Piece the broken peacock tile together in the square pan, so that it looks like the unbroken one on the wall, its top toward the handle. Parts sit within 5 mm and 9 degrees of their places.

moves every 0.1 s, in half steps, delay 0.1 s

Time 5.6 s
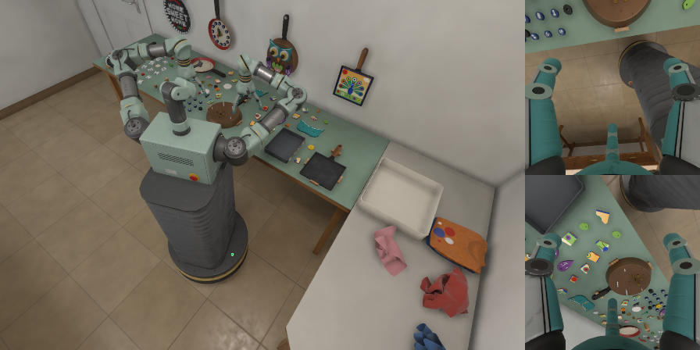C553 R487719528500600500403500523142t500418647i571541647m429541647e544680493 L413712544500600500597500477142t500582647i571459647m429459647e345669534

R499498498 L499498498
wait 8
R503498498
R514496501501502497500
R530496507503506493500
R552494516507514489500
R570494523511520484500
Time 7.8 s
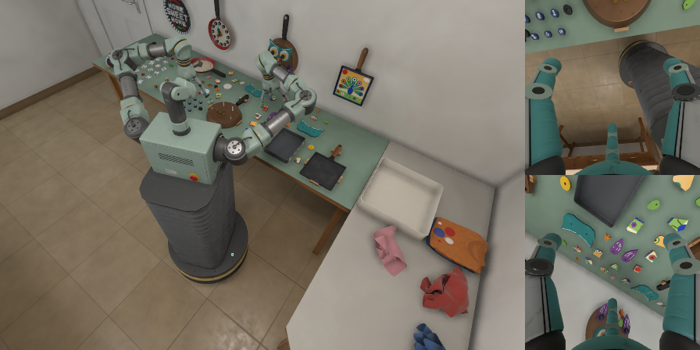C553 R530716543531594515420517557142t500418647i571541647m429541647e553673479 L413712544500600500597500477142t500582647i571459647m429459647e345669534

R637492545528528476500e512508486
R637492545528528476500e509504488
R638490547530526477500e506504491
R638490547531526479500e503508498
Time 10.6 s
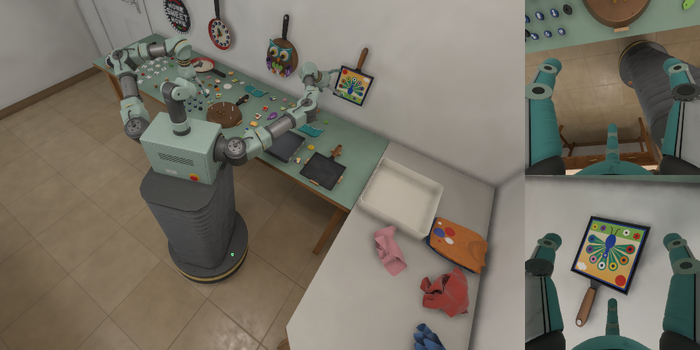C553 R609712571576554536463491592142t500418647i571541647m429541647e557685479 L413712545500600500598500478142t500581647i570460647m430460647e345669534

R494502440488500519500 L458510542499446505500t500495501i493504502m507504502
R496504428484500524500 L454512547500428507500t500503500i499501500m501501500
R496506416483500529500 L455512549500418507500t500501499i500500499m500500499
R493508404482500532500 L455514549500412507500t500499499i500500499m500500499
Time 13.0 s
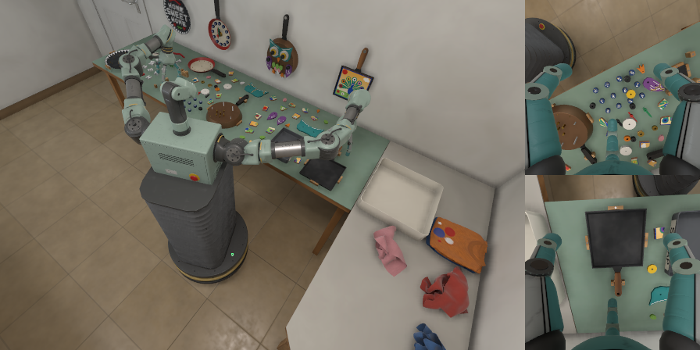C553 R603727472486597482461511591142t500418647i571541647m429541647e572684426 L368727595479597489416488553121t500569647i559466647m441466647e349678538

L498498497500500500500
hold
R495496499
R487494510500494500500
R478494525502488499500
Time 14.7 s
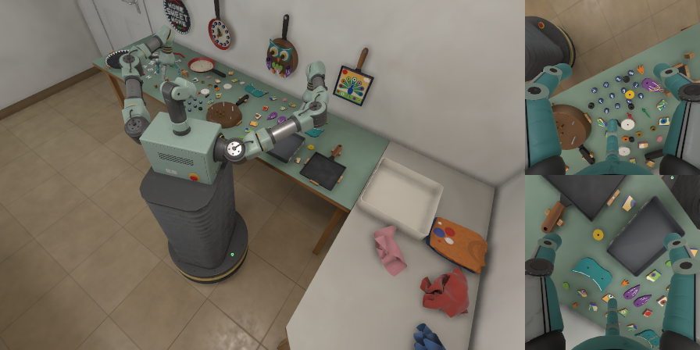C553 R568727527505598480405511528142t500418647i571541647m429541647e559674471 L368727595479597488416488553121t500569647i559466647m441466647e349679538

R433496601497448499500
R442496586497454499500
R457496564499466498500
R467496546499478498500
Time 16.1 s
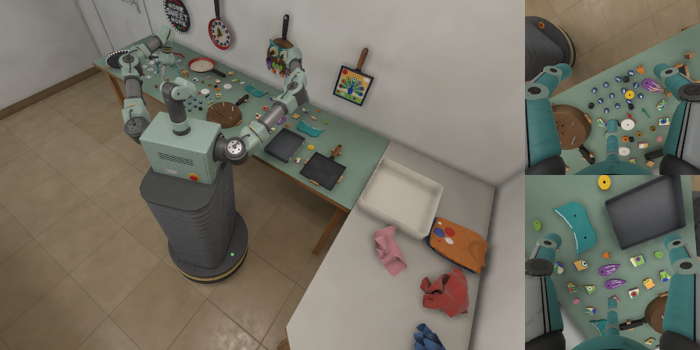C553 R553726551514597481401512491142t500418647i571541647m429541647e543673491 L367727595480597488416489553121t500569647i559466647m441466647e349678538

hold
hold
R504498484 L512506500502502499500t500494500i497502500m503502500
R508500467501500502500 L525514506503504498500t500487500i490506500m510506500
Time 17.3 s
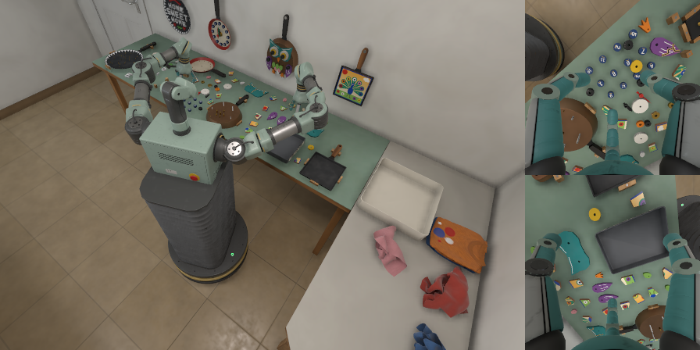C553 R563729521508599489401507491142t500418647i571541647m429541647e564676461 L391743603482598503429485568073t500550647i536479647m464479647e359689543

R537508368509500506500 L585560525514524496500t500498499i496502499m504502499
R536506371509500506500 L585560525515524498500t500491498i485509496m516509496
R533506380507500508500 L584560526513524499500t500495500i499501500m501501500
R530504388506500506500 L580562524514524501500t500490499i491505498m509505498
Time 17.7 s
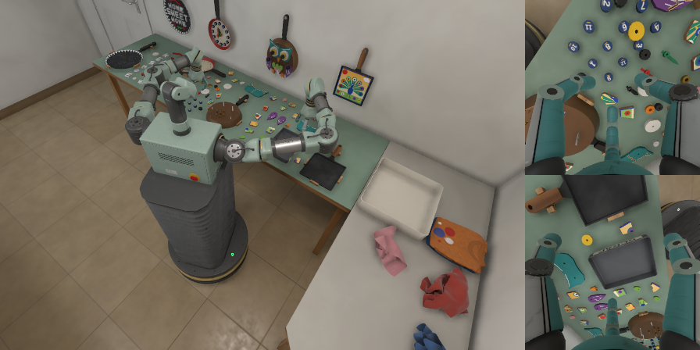C553 R570731498504600495400504491142t500418647i571541647m429541647e572685435 L407754609484598513439480577053t500541645i527484645m473484645e370697545

R525504403506500506500 L572558522512522500500t500499501i506496502m493496502
R521504419505500504500 L560554518512520500500
R516502437504500502500 L542544512509516499500
R510500452501500502500 L525538506507510500500
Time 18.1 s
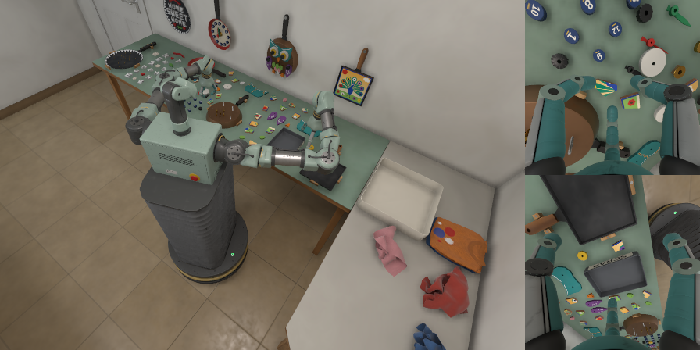C553 R575732480500600500400500491142t500418647i571541647m429541647e572699415 L421766613486596522451474583058t500538646i532481647m468481647e384707545

R505498469 L511522503
Li501500500
R497496495500500500500
hold
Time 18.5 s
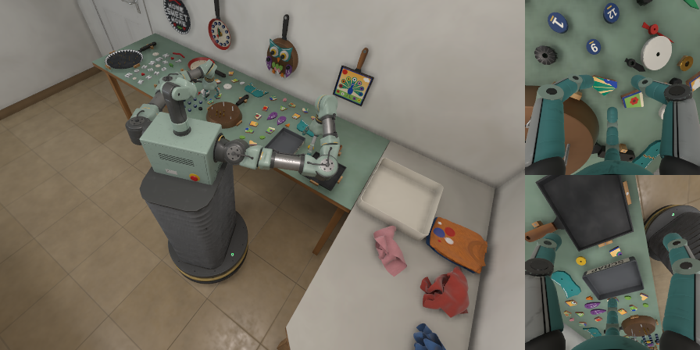C553 R576733477500600500400500492142t500418647i571541647m429541647e572702412 L423770614487596524453472584060t500538646i533481647m467481647e386709545

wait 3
L495496496
R499494498 L494494494
hold
hold
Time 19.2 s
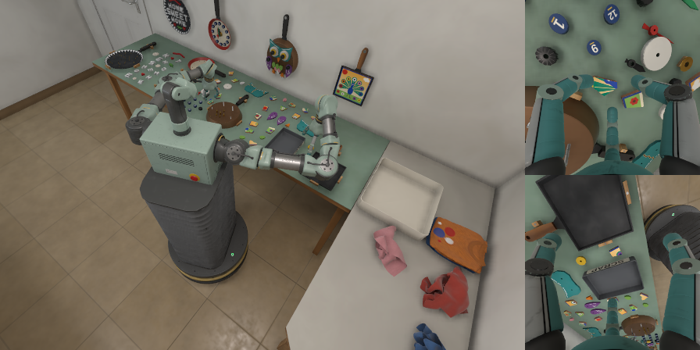C553 R576732477500600500400500492142t500418647i571541647m429541647e572702412 L423769614487596524453472584060t500538646i533481647m467481647e385708545

hold
L496498498
L496506498
L496516498
L498526497
L498530497
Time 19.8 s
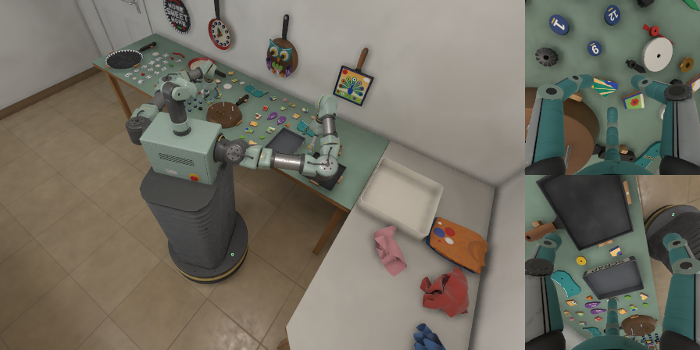C553 R576732477500600500400500492142t500418647i571541647m429541647e572702412 L422770614487596524453472584060t500538646i533481647m467481647e385709545

L498528497
L496522498
L496514498500500500500
L496508498
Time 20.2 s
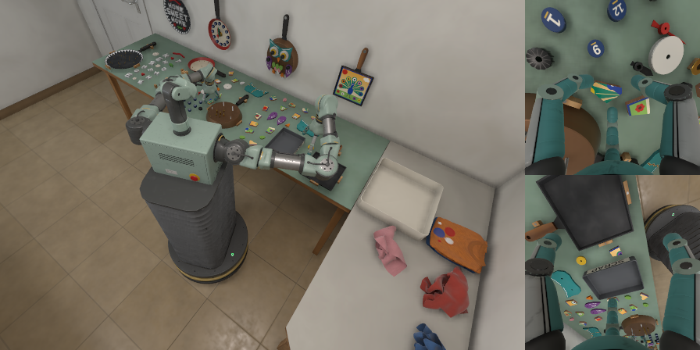C553 R576732477500600500400500492142t500418647i571541647m429541647e572702412 L423776614487596524453472584060t500538646i533481647m467481647e386713545

L498502497
L498500497
hold
hold
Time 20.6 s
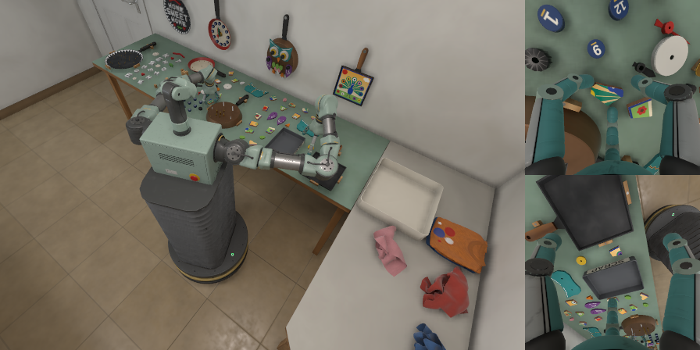C553 R576732477500600500400500492142t500418647i571541647m429541647e572702412 L423777614486596524453472584060t500538646i533481647m467481647e386713545

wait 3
L497500499
L497502499
hold
L498502497
L498502497
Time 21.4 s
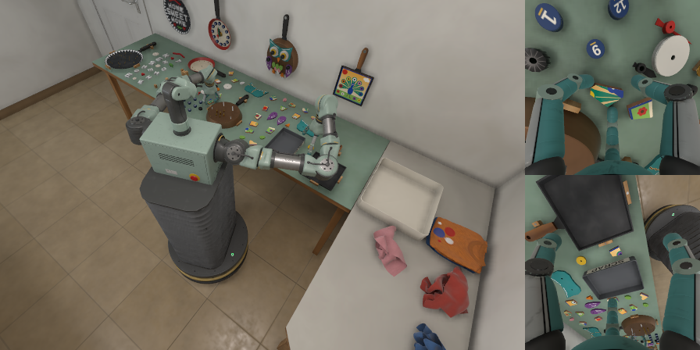C553 R576732477500600500400500492142t500418647i571541647m429541647e572702412 L423778614486596524453472584060t500538646i533481647m467481647e387714545

L498504497
L498498497
hold
Li500499500
hold
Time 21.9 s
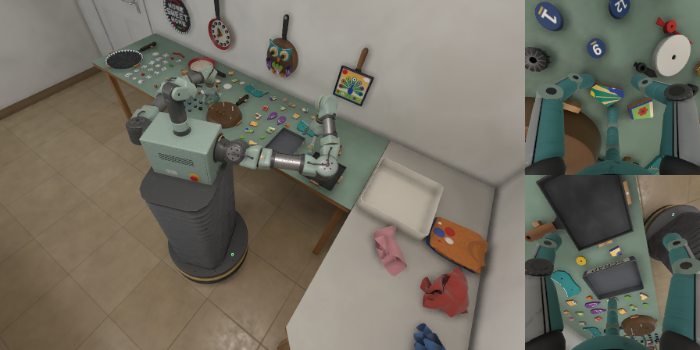C553 R576732477500600500400500492142t500418647i571541647m429541647e572702412 L423778614486596524453472584059t500538646i533482647m467481647e387714544

L496498498
Li500499500
hold
L496496498m499499500
L496496498500498500500t500499500i499500500m501500500
L496494498t500490500i491505500m509505500
L497492499t500488500i490506500m510506500
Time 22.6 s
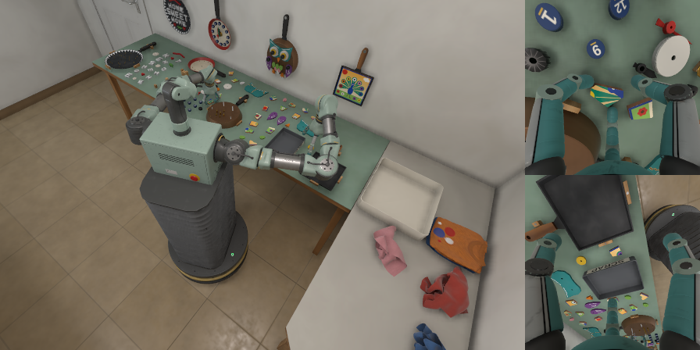C553 R576732477500600500400500492142t500418647i571541647m429541647e572702412 L422778614486596524452472583055t500535647i531482647m469482647e387714544

Lt500488500i490506500m510506500
Lt500497500i499501499m502501499
Lt500500499i495502498m506502498
Lt500500498i493502497m507502497
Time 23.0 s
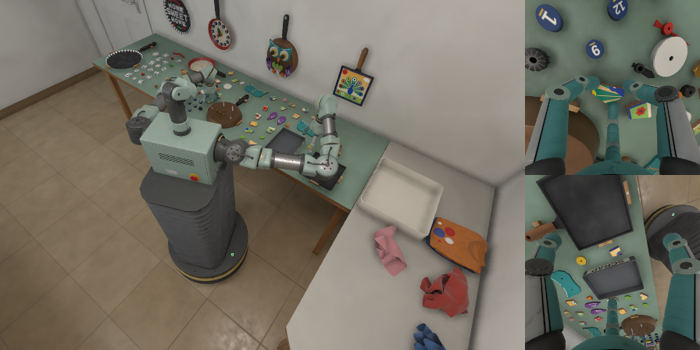C553 R576732477500600500400500492142t500418647i571541647m429541647e572702412 L422777614486596524452472583041t500526646i527486647m474486647e387713545

Lt500495498i490505497m510505497
Lt500494499i490505497m510505497
Lt500494499i489505497m511505497
Lt500496499i487504496m512504496
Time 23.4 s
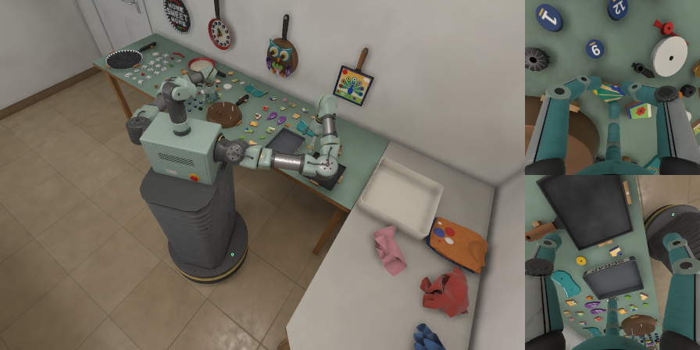C553 R576732477500600500400500492142t500418647i571541647m429541647e572702412 L422777614486596524452472583034t500521644i525489646m475490646e387713544

Lt500497499m513504496
Lt500497499i485504495m514504495
Li485504494m515504494
hold
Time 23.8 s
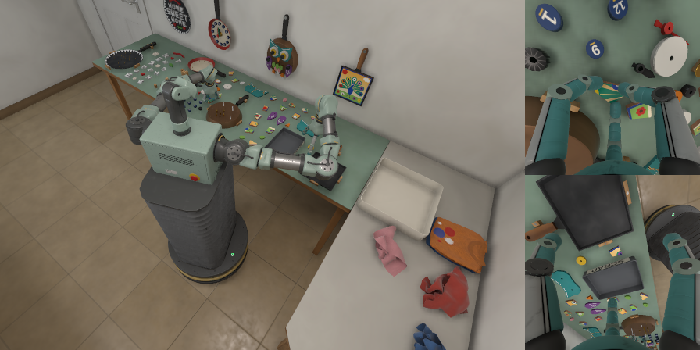C553 R576732477500600500400500492142t500418647i571541647m429541647e572702412 L422777614486596524452472583030t500517643i525491646m475492646e387713544

L498494497
L498488497
L498478497
L495466496
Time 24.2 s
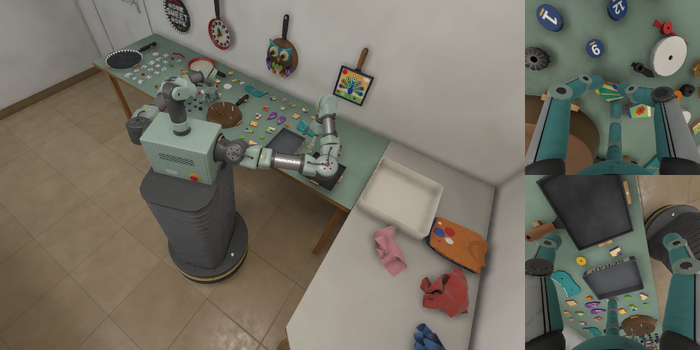C553 R576732477500600500400500492142t500418647i571541647m429541647e572702412 L423776614486596524452472583030t500516643i525492646m475492646e387712545

L495458496
L496454498
L498464497
Li485503495
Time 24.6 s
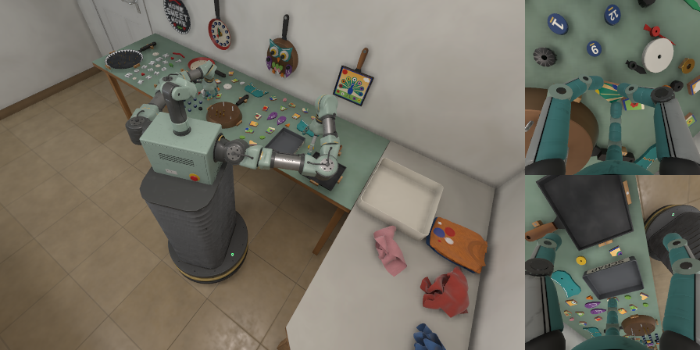C553 R576732477500600500400500492142t500418647i571541647m429541647e572702412 L423769614486596524452472583030t500516643i525492646m475492646e386708545

hold
hold
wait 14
L496480498
L496462498
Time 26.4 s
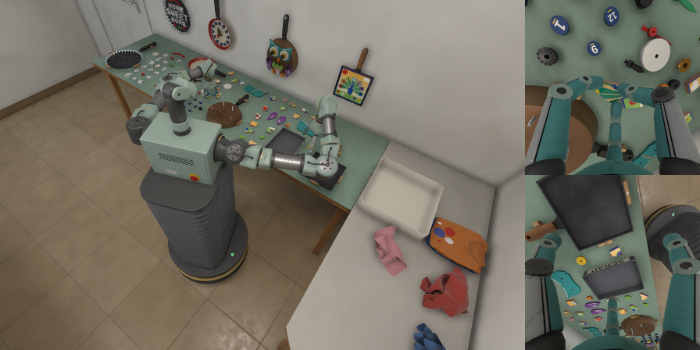C553 R576732477500600500400500492142t500418647i571541647m429541647e572702412 L423769614486596524452472583030t500516643i525492646m475492646e386708545

L496440498
L498430497
L498428497
L498438497
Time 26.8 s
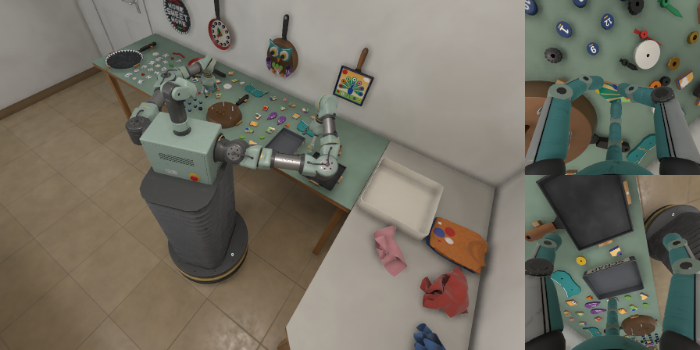C553 R576732477500600500400500492142t500418647i571541647m429541647e572702412 L422758614486596524452472583030t500516643i525492646m475492646e385700545

L498460497
hold
hold
hold
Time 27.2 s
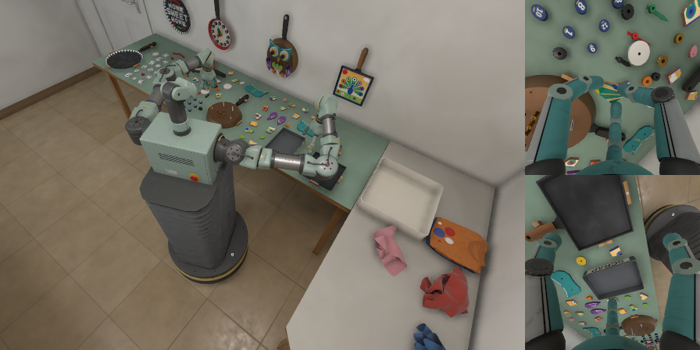C553 R576732477500600500400500492142t500418647i571541647m429541647e572702412 L423752614486596524452472583030t500516643i525492646m475492646e385697545

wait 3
B500500498
B501501492
B502503485
B503504478
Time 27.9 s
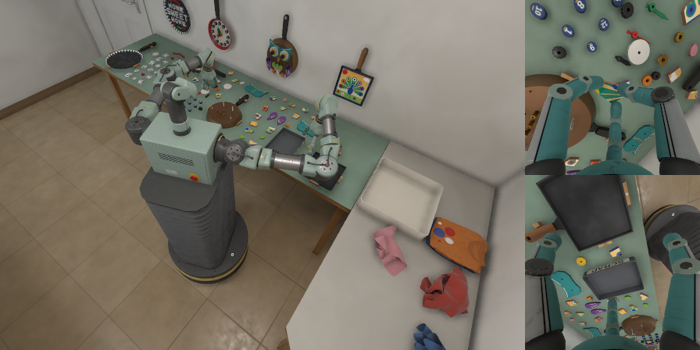C553 R576732476500600500400500492142t500418647i571541647m429541647e572702411 L424752614486596524453472584030t500516643i525492646m475492646e386697546

B504505472
B504505466
B505506460
B506507454
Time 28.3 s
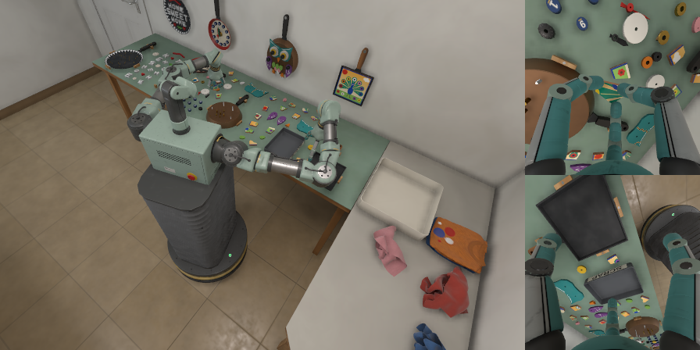C553 R578732464500600500400500502142t500418647i571541647m429541647e567702398 L439752616489596525461473588030t500516643i525492646m475492646e397697552

B507509448
B507510442
B508510437
B509511433
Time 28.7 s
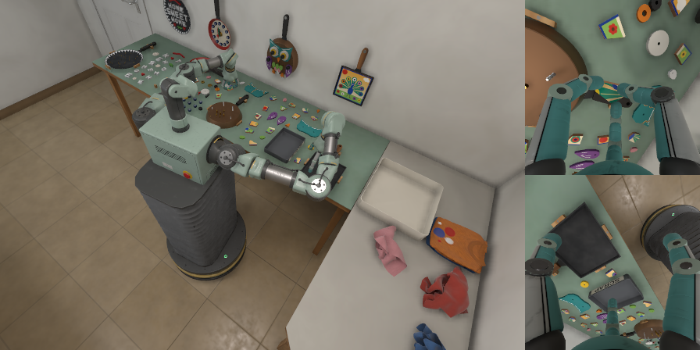C553 R578732447500600500401500515142t500418647i571541647m429541647e559702385 L461752616492596526473472592030t500516643i525492646m475492646e409697558

B510511429
B510512425
B511512421
B511513418
